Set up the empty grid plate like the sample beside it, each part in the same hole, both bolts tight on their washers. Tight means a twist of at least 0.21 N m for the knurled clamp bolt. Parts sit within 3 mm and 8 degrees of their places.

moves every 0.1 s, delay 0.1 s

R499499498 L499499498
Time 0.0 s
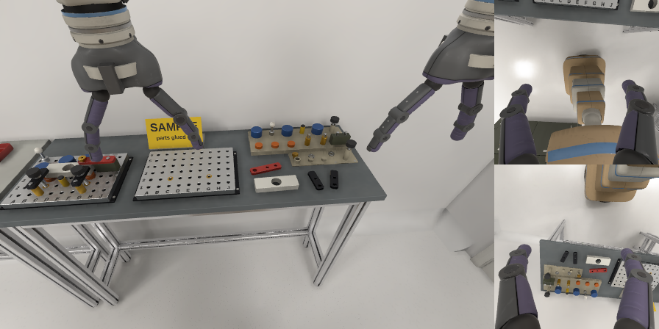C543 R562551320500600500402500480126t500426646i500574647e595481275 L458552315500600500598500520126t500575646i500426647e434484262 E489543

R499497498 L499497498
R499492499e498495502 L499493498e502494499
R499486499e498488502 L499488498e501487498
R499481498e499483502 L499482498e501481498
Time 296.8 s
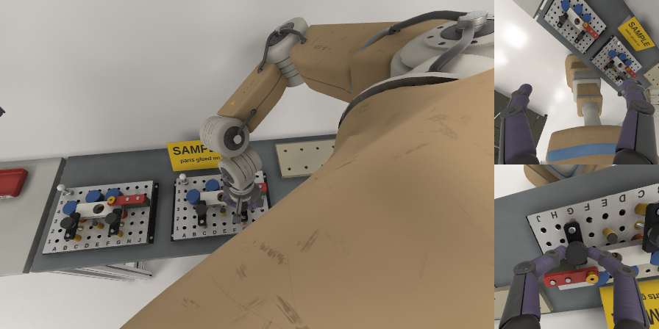C560 R493656305501600500403501524025t500479646i500521646e518565346 L411546280500600499565500576126t500575646i500426647e428475220 E451560

hold
hold
hold
R500497499500496500500t500512496i500485495
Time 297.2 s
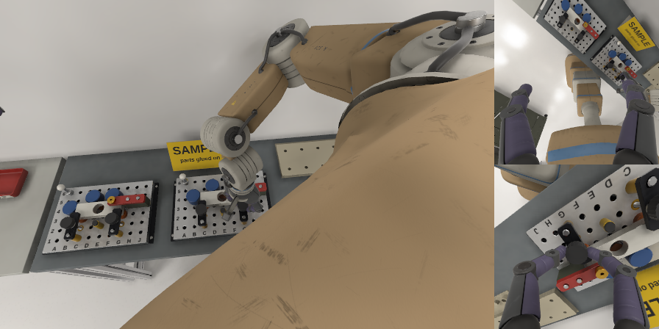C560 R493655305500600501411500545025t500479646i500521646e518565346 L411546280500600499565500576126t500575646i500426647e428475220 E451560

R500497499500489500500t500504499i500495499
R500497499500470500500t500499500i500501500
R500498499500451499500t500497500i500503500
R500498499500441499500t500495500i500505500
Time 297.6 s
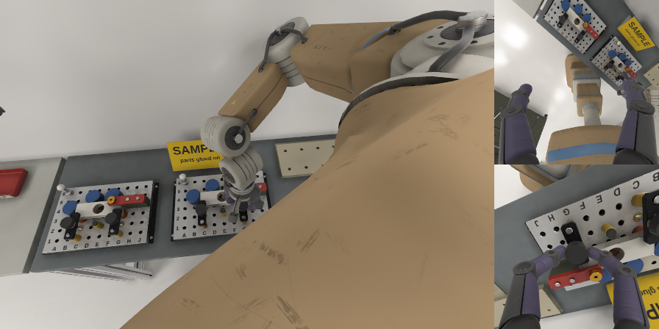C560 R493655305500600500402500518029t500477647i500522647e518565346 L411546280500600499565500576126t500575646i500426647e428475220 E451560

R500498499500439499500t500494499i500507500e492491502
R500498499500439500500i500504500
R501499499500439500500t500498500
R501499498500439500500e493491501
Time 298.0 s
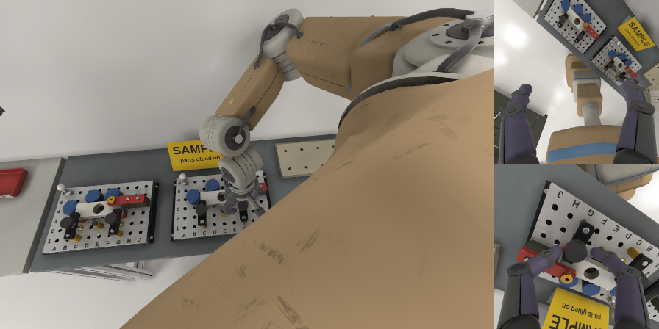C560 R493655305500600500422500438041t500471646i500528647e515562347 L411546280500600499565500576126t500575646i500426647e429475220 E451560

R501499498500438499500
R500498498500439499500
R500498499500439499500
R500498499500439500500
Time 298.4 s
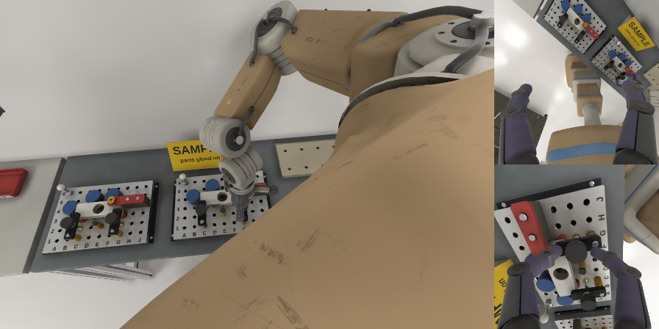C560 R493655305500600500497500400040t500471646i500528647e512559347 L411546280500600499565500576126t500575646i500426647e429475220 E451560

R500499499500438500500e491491499
R500499498500438500500
R500498499500439500500
R500498499500439499500e497496500
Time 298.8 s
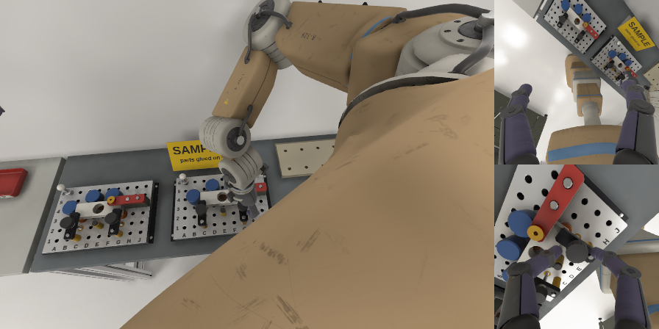C560 R493655305500600500574500433040t500471646i500528647e509555347 L411546280500600499565500576126t500575646i500426647e429475220 E451560

R501499499500438499500
R500499498500438500500
R500498498500439500500e502501501
R500498499500439500500
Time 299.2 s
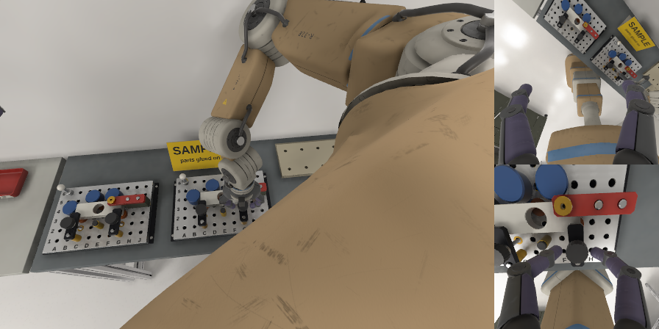C560 R493655305500600500599500514040t500471646i500528647e508554346 L411546280500600499565500576126t500575646i500426647e429475220 E451560

R501499499500439500500e502501501
R500499499500438500500e501500501
R500499499500438500500
R500498499500438500500e501500500
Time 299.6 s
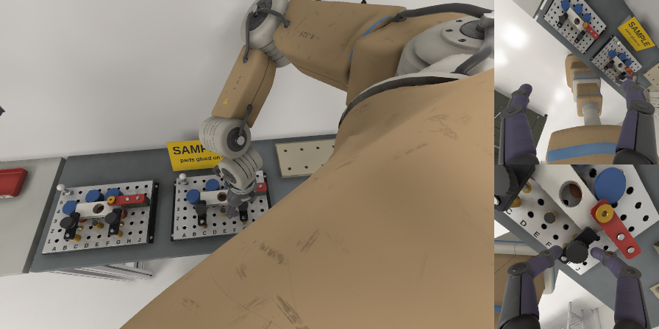C560 R493655305500600500554500584040t500471646i500528647e508554347 L411546280500600499565500576126t500575646i500426647e429475220 E451560

R500498499500439500500
R501499499500438499500
R500499498500443499500
R500498498500462500500
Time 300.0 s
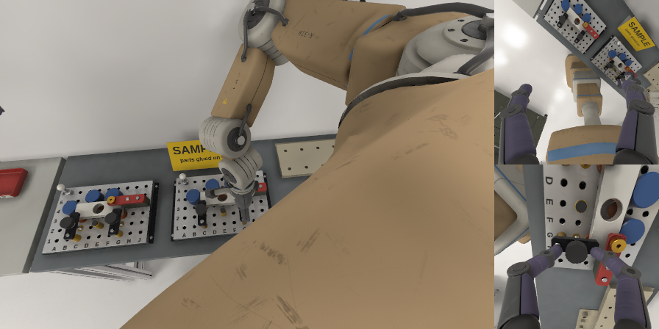C560 R493655305500600501471500596040t500471646i500528647e507553346 L411545280500600499565500576126t500575646i500426647e429475220 E451560

hold
hold
R500499499500500500500
R500499499
hold
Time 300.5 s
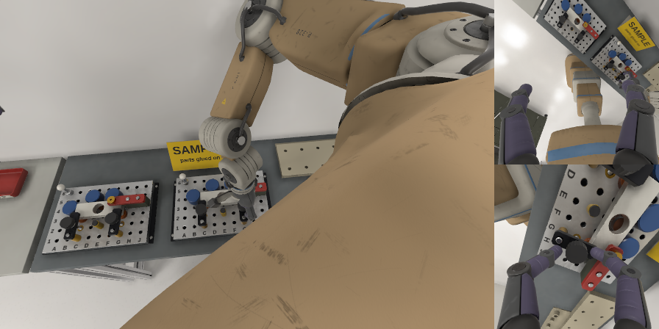C560 R493655305500600500450500587040t500471646i500528647e506552346 L411545280500600499565500576126t500575646i500426647e429475220 E451560

Rt500506500i500495500
hold
Rt500506500i500495500
Rt500506500i500495500
Rt500501500i500495500
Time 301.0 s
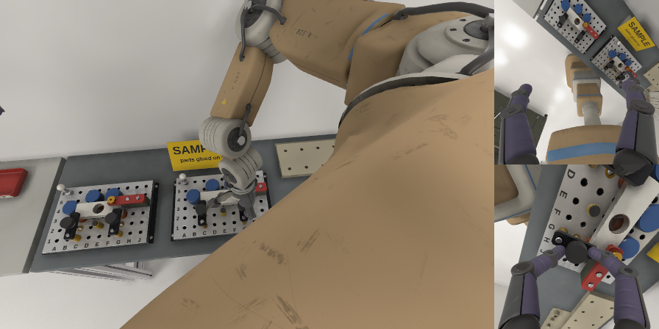C560 R493655305500600500450500587031t500476646i500524647e506552346 L411545280500600499565500576126t500575646i500426647e429475220 E451560

Rt500502499i500499500
Rt500507497i500492497
Rt500513495i500485494
R500499499500504500500t500516494i500479492
R500498499500523500500
R500498499500543500500
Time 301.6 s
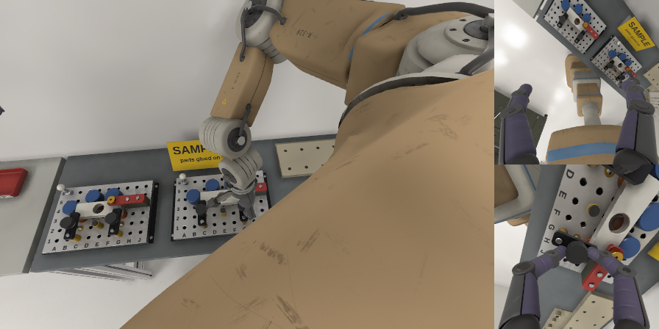C560 R493655305500600500454500589026t500479646i500521646e506552346 L411545280500600499565500576126t500575646i500426647e429475220 E451560

R500498499501555500500
R500498499501558500500
R500498498501557500500
R500498498500558501500
